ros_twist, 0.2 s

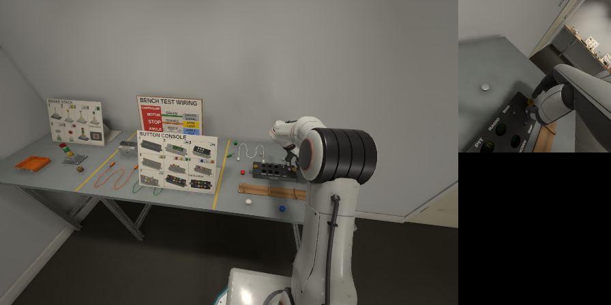R 680 -104 935, 1 -1 -100, 18 -98 2, 14, tips 22 42 176, 21 92 178, 9 62 93, -14 60 83, -32 59 74. Base. Head 8 41. Camera 26 168 1578, 75 11 -66, 14 -99 0

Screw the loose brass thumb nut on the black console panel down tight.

twist: {linear: {x: 0.000, y: 0.000, z: 0.000}, angular: {x: 0.00, y: 0.00, z: 0.00}}
gripper: {position: 0.014}
thumb: {thumb_x: 0.000, thumb_y: 0.000, thumb_z: 0.000}
index: {index_x: 0.000, index_y: 0.000, index_z: 0.000}
middle: {middle_x: 0.000, middle_y: 0.001, middle_z: 0.032}
ring: {ring_x: 0.000, ring_y: -0.008, ring_z: 0.033}
little: {little_x: 0.003, little_y: -0.013, little_z: 0.029}
cmd_vel: {linear: {x: 0.000, y: 0.000}, angular: {z: 0.00}}
head: {pan: 0.00, tilt: 0.00}
